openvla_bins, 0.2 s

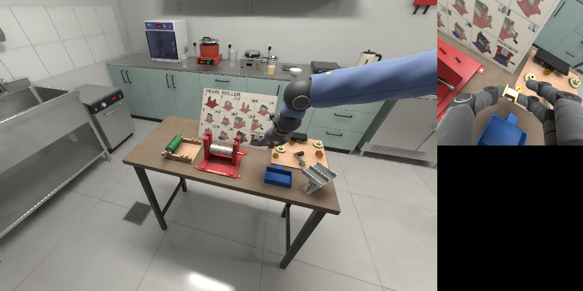R 248 -15 819, 8 25 96, 97 -24 -1, 30, tips 0 -21 176, 15 41 178, -15 21 175. Base. Head 2 39. Camera 649, 0 -77 -63

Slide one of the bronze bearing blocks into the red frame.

96 112 116 128 134 132 25 128 128 128 128 128 128 128 128 128 128 128 128 128 128
